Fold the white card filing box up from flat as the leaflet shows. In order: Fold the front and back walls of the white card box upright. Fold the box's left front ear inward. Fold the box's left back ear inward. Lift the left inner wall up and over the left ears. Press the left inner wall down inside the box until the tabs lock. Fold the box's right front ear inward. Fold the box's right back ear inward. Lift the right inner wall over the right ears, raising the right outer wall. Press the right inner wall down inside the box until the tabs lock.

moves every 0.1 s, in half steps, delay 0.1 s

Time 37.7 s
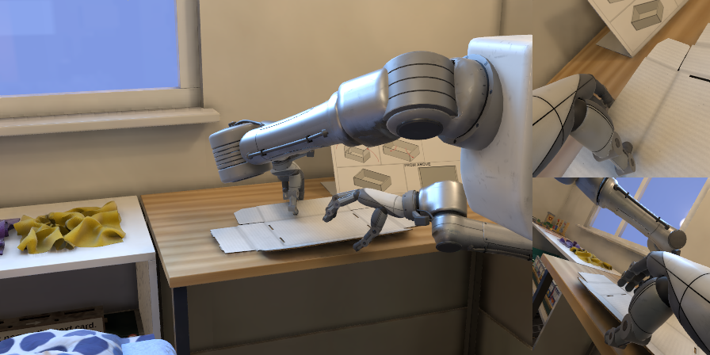C516 R545622574438577517435438543074t511506634i525596635m506596635r489597631e677622547 L522631635511598487478489403032t514483624i516418625m507452583r489457571e492567533

R500506509496516500500t499492500i500508500m500508500r500508500 L489500486507502508500t499506504i500493505m500501498
R502504505t498490500i500510500m500510500r500510500 L496502489t497511509i500494508
Lt497511508i500492508
Lt498508504i500492505
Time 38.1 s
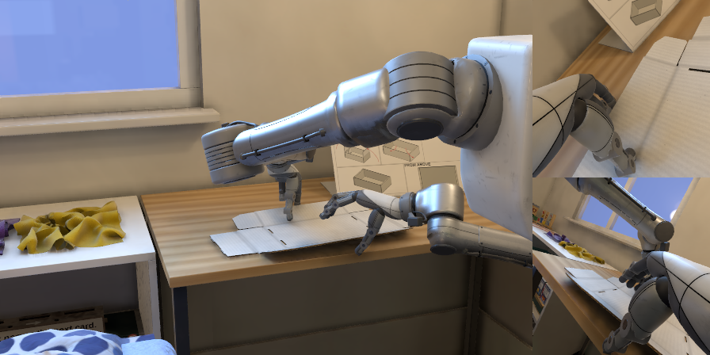C516 R545623576440577520438439550096t510495634i525607636m506607635r489607632e674625542 L520631633506599490478492403045t512492632i516409632m507453581r489457571e488567529

L503496499
Lt500500499
Lt500499500
R501492503500496500500 L493492501502496501500
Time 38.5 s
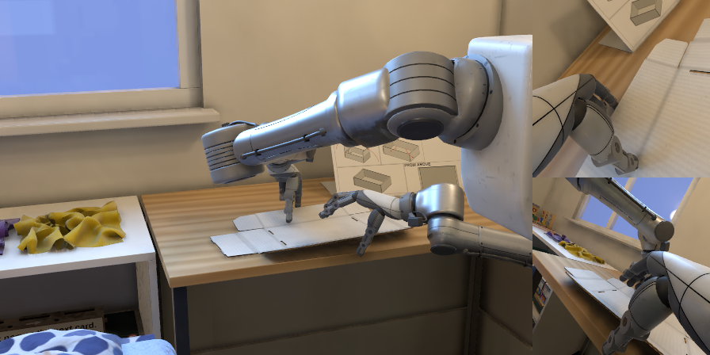C516 R545623576440577520438439549099t509494634i525608636m506608635r489609631e674625542 L520631633507599490478492403052t511496634i516402636m507453580r489457571e488567529

R504488506500490500500 L482486500502490501500
R504490511500488500500 L477488497500486500500
R502494514500488500500 L476494495500486500500
R502500514500486500500 L475502492499488502500
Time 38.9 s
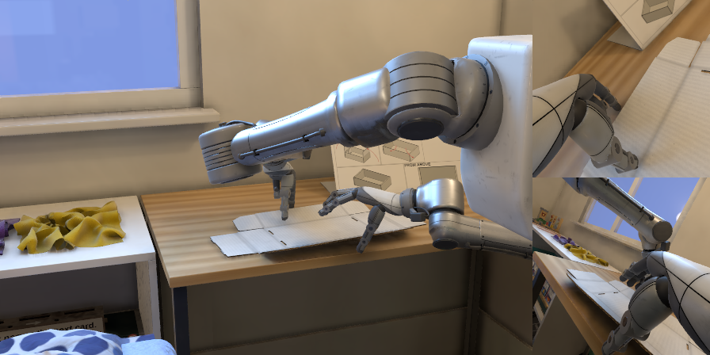C516 R545622578439577516435439545099t509494634i525608636m506608635r489609631e676622548 L516629633507599491485492401052t511496634i516402636m507453580r489457571e487566527

R502506510500488500500 L479506492499488502500
R503504504 L489504495
R504500500500498500500 L497500496502498501500
L501496498
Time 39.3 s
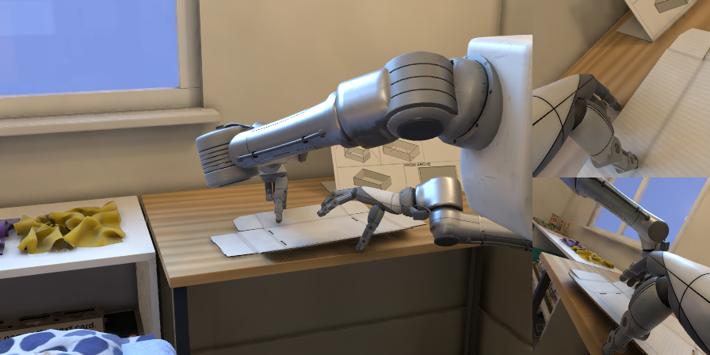C516 R545623579438578512432439541099t509494634i525608636m506608635r489609631e678619554 L512631632507599491492492401052t511496634i516402636m507453580r489457571e486567525

hold
hold
hold
R496498507 L505500489502500496500
R494498517499498502500 L510500480502498492500
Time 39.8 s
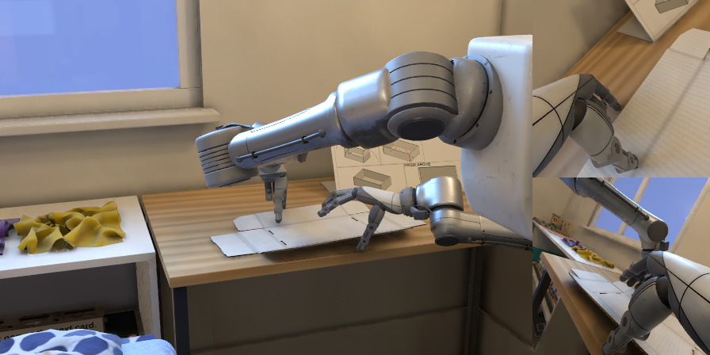C516 R545623579438578512432439541099t509494634i525608636m506608635r489609631e678618554 L511631632507599492492493401052t511496634i516402636m507453580r489457571e486567525

R493500519 L510502476502498492500
R493498519 L509502478503500490500
R496498513 L507504481506498483500
R499498506 L503504486510498476500
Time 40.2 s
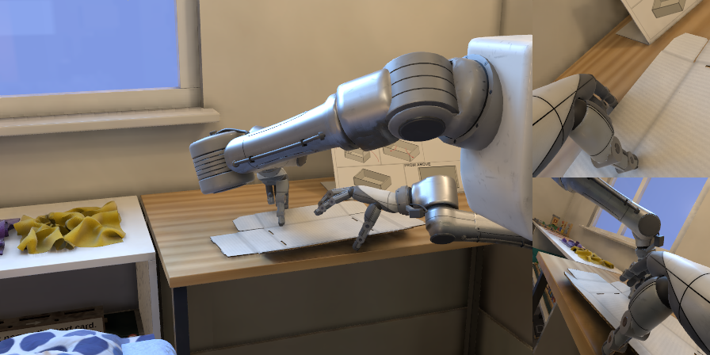C516 R543623584437577511432439540099t509494634i525608636m506608635r489609631e677617557 L513631628515599494492495400053t511496634i516401636m507453580r489457571e483570518

R502496505497504501500 L500504491512498477500i501502500
R502494510493508501500t500501500 L499504493511498479500t500498500
R502492514491512500500 L501506494511500483500t500486500i501514501m500500497r500500498
R499490520489516499500t500502500 L503506495511502487500t501476499i501524500r500500497
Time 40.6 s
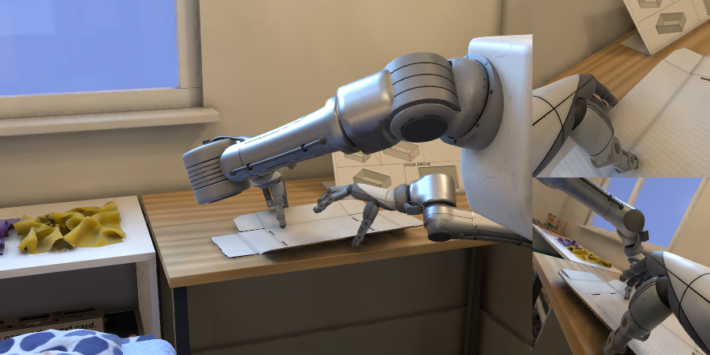C516 R543623585438577511433440544100t509493634i525608636m506608635r489609631e676617557 L513631627529596501494503400053t511496634i516400635m507453580r489457571e481571514

R497488523487518498500 L504508493510504489500t501477499i501521500m500500496r500500497
R496492525488520496500t500502500 L503508495511504492500t501485498m500500497r500500497
R496494527486520493500t501504500 L504504493511504492500t499499499i502508500m500500497r500500497
R496500530483520489500t501505501e467490513 L502504492511504492500t498502499i501504500m500500497r500500497
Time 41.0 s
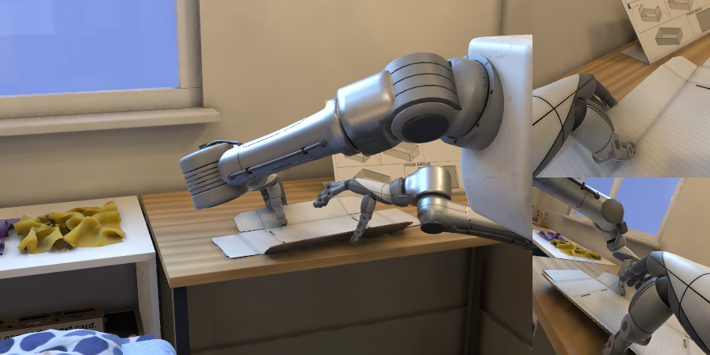C516 R542621589441580511439446558102t509490633i525608636m506608635r489609631e671618554 L513630626537593507493510401032t514480634i515410636m507453576r489456567e481573511

R496502531483522489500t501506502e463488515 L504502493510504494500t498504500i501502500m500500497r500499497
R495504533484522488500t501505502 L504502493509504496500t498506500i501501500m500500497
R494506530485522486500t501506502e459480524 L504500491508506493500t498507500i501500500m500499498r500499499
R495508529487522482500t501507502e460470536 L504500491508506493500t498508500i501500500m500500501r500500501
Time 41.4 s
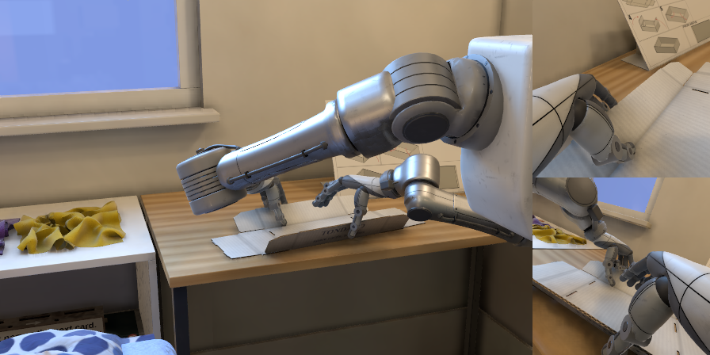C516 R541622596451587508447462576101t509491633i525608636m506608635r489609631e661615558 L513630626542590513491518402034t514481633i515408635m507453572r489455564e480574508

R496510527487524480500e455470531 L506500492509504496500i501500500m500500503r500500502
R496510525489522481500t501507502e456470530 L505500494509504496500t498508500m500500504r500500503
R498506517493514487500e471478522 L505500494i501501500m500500503r500500503
Li502501500m500500502r500501503
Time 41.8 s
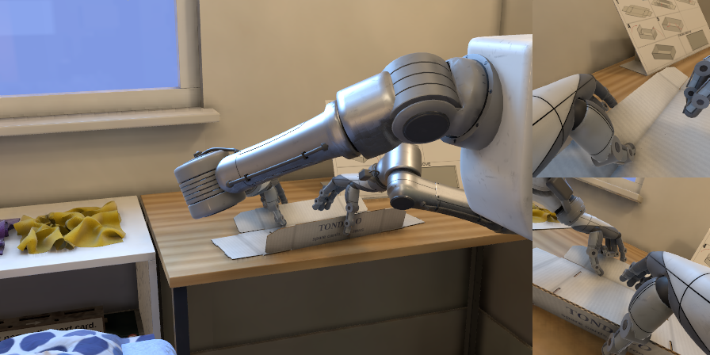C516 R541624601463593507455476586099t509494634i525608636m506608635r489609631e655611563 L513629625545588517490524403037t513482632i515405635m507453574r489455565e480575507

Lt499508501m500500502r500501503
hold
Rt500503500 Lm500500502
Lr500500501
